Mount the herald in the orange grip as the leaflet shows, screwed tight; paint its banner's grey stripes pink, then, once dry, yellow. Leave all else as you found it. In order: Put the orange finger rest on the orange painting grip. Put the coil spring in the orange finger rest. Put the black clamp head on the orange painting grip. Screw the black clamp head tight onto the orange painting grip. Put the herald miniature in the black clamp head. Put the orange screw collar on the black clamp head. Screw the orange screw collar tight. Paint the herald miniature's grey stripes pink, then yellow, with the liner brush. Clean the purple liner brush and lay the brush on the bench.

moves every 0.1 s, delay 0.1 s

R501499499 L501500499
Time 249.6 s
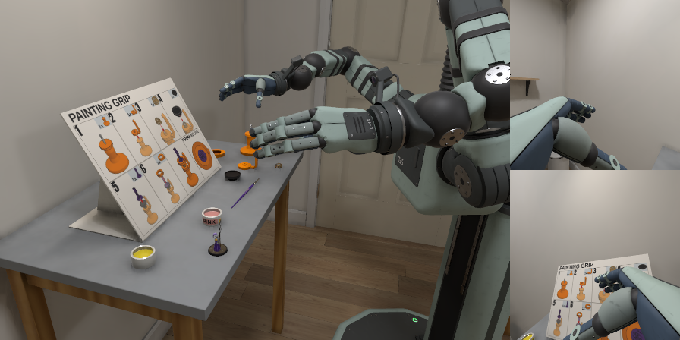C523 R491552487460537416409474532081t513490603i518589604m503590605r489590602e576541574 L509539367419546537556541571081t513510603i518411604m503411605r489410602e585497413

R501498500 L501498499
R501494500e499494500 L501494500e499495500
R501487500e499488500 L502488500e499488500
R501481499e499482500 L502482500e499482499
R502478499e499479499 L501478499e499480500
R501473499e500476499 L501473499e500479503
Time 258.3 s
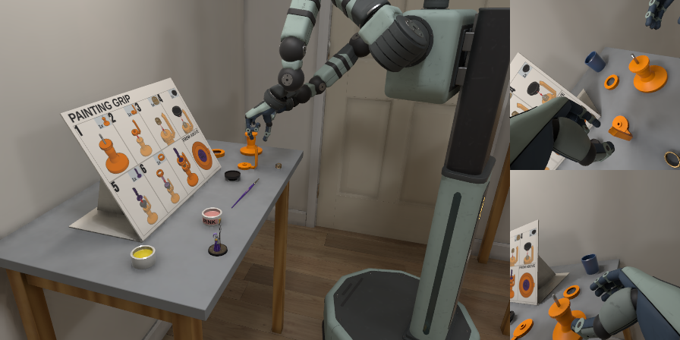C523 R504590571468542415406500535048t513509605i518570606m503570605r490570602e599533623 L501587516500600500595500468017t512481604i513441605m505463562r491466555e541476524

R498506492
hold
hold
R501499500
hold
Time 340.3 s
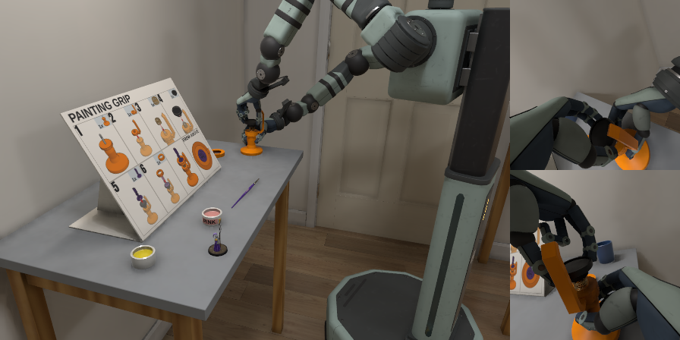C523 R496602554468542415406499535024t512519605i517556606m503556605r489556602e592546603 L496585554508599511578500437040t513488605i521436606m505435605r491463547e541478525

R501500500 L500500500500544500500
L499500500501556500500
L499500500501560500500
L500500500501561500500
L501500501501561500500
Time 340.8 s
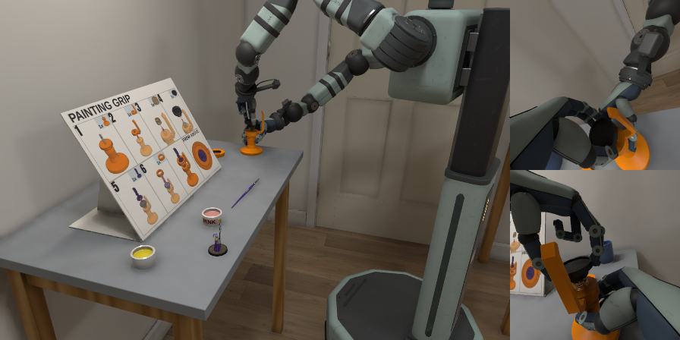C523 R496602554467543416407499536024t512519605i517556606m503556605r489555602e592546603 L496585555514599502518500402040t513488605i521436606m505436605r491463547e528486517

L502500500501557500500e473549484
L502500500501551500500e476552482
L501500499501543500500
L500500498500526501500
hold
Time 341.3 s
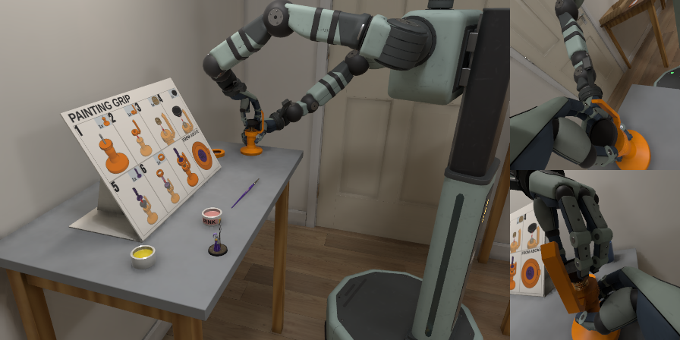C523 R496602554467543416407499536024t512519605i517556606m503556605r489555602e592546603 L496585555511599491431501428040t513488605i520436606m505436605r491463547e517509510

hold
Rt499516495i501491497r500500501
hold
R502502500
R502503500t499515496r500499500
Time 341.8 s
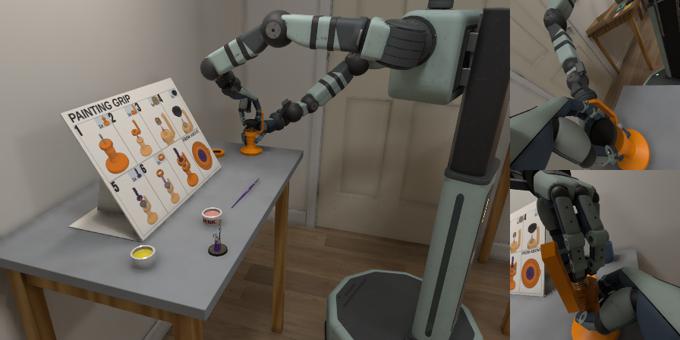C523 R496602554467542416407499536024t512519605i518556606m503556606r489556602e592546603 L496585555510599490425500434040t513487605i521435606m505435606r491463547e516513509

hold
hold
L502499499500500500500
hold
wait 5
R502502500
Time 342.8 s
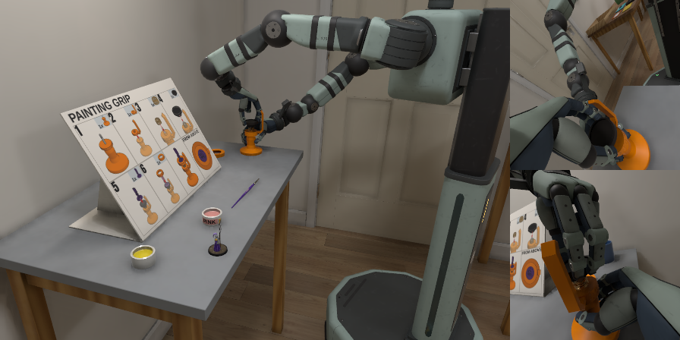C523 R496602554467542416407498536024t513519604i519556605m503556605r490555602e592546603 L496585555510599490425501434040t513487604i521435606m505435606r491463547e516513509

Lt501489498i499508498m500507498
Lt500495499i499504499m500503499
L501500499500499500500t500501500i500499500m500499500
L501500499499497500500
L502499499499495499500t500501500i500499500m500499500e500495498
L504499501499482499500t500501500
L503499501499464499500t500502500i500498500m500499500e511458505
L501498501499451500500t500505500i500495500m500496500r500501501
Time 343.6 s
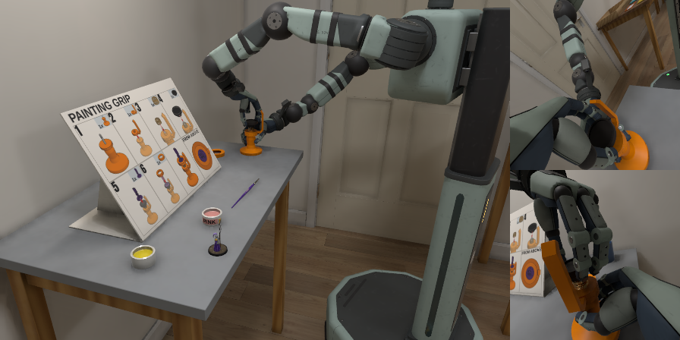C523 R496602554467542416407498535024t513519604i519556605m503556605r490555602e592546603 L496586555513599490439501421044t512490604i520433605m505433606r491463547e517508509

L500499499499444501500r500501504
L500499499499440501500
Rt500515496i499492498 L501500499499439500500t500499500i499500500m500499500r500501504
L502500499499439500500r500501504
L502500499499442500500r500501504
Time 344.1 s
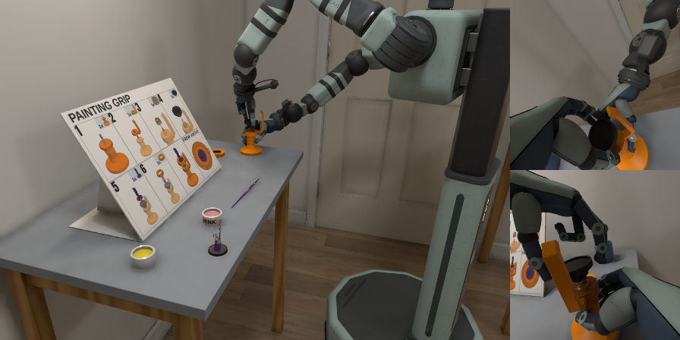C523 R496602554467542416407498535024t513519604i519556605m503556605r490555602e592547603 L496585554515599505537499407052t512493604i520429606m505429606r491465551e527484512

L502499499499449501500
L501499500500469501500r500501502
hold
L500500500500498500500
L501500500
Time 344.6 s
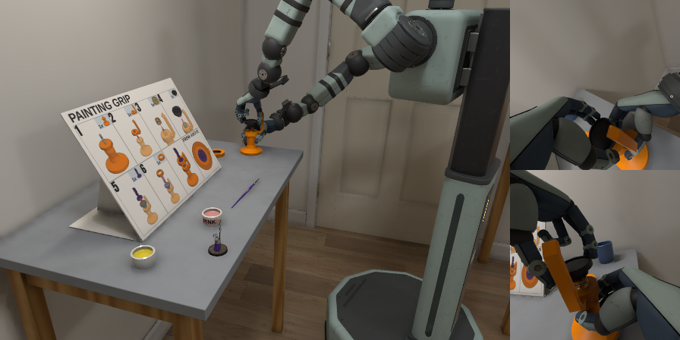C523 R496602554467542415406498535024t513519604i518556606m503556605r490556602e592547603 L496585554509599513582500443050t512492604i520429606m505429606r492466555e538476519

hold
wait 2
L501500500
L501501500
hold
hold
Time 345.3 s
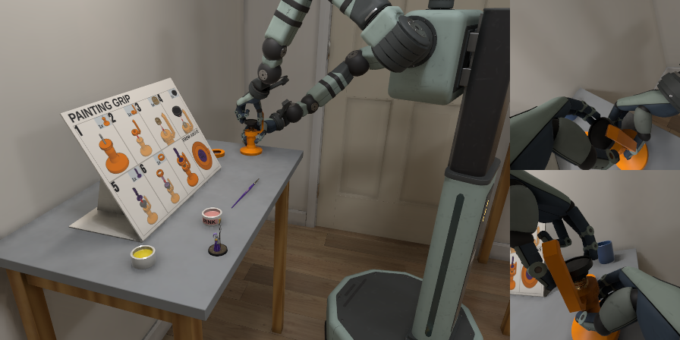C523 R496602554467542416406498535024t513519604i518556606m503556605r490556602e592547603 L496586554509599513582500443050t512492604i520429606m505429606r492466555e538476520

Lm500501500
L500499501500501500500t500496500i500503500m500504500
L500498502t500495500i500504500m500505500
L500498501500502500500t500495500i500504500m500505500
L501499500500502500500t500501500i500505500m500506500
L500499500500503500500t500501500i500505500m500506500
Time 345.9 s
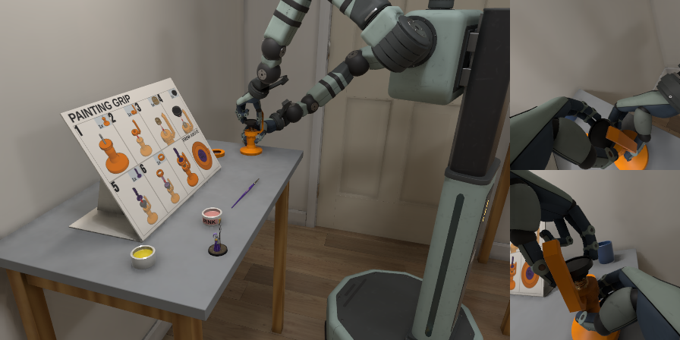C523 R496602554467542416407498535024t513519604i518556606m503556605r490556602e592547603 L496585555509599513581500441044t512490605i520433606m505434606r492466555e538476520

L500499500500507500500i500505500m500501500
L501500500500524500500i500503500
L501500501500543500500t500494500m500503499
L500499501501555500500t501489499i500504499m500506498r500500498
L500499501501560500500t501485499i500506499m500508498
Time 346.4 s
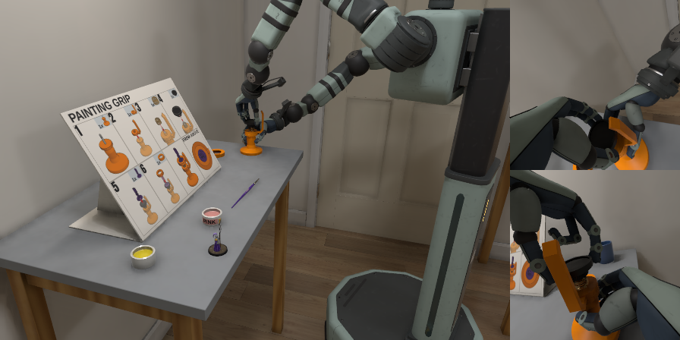C523 R496602554467542416407498535024t513519604i518556606m503556605r490556602e592547603 L496585555514599507549499413042t513491605i520437606m505436606r492466555e532479515

L501499501501562500500t500486498r500500497
L501499501501562500500t498485498i499507499m500507498
L502499501501557500500r500500498
L502499500501551500500r500500498
L502499500501543500500t497486498m500508498r500500498
